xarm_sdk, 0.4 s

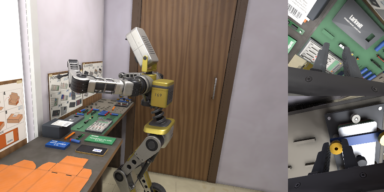R 493 -443 66, 0 0 -100, -96 -26 0, 23. L 440 280 202, 0 0 -100, 65 -76 0, 27. Base. Camera -417 1194 515, 36 -90 -23, -92 -39 7
right.set_servo_cartesian([493.2, -442.7, 66.5, 179.8, 0.1, -74.7])
right.set_gripper_position(179)
left.set_servo_cartesian([439.8, 280.2, 202.4, -180.0, 0.0, 40.2])
left.set_gripper_position(208)
base.move(0.0, 0.0, 0.0)

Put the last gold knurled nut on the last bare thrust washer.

right.set_servo_cartesian([491.5, -441.8, 65.9, 179.9, 0.0, -121.1])
right.set_gripper_position(103)
left.set_servo_cartesian([440.2, 280.2, 201.9, -179.9, 0.0, 40.2])
